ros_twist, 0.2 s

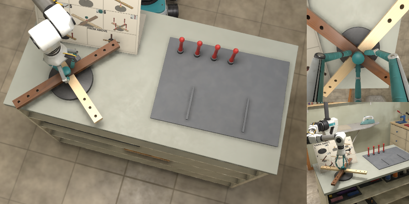R 701 -312 92, 0 0 -100, 66 -75 -1, 42, tips 0 -27 199, 24 14 200, -24 14 199. Base. Camera 1248 9 1422, -29 0 -96, 4 100 -1

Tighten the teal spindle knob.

twist: {linear: {x: 0.004, y: 0.002, z: 0.001}, angular: {x: 0.01, y: 0.00, z: 2.04}}
gripper: {position: 0.043}
thumb: {thumb_x: 0.000, thumb_y: -0.004, thumb_z: 0.005}
index: {index_x: 0.000, index_y: 0.000, index_z: 0.000}
middle: {middle_x: 0.000, middle_y: 0.000, middle_z: 0.000}
cmd_vel: {linear: {x: 0.000, y: 0.000}, angular: {z: 0.00}}
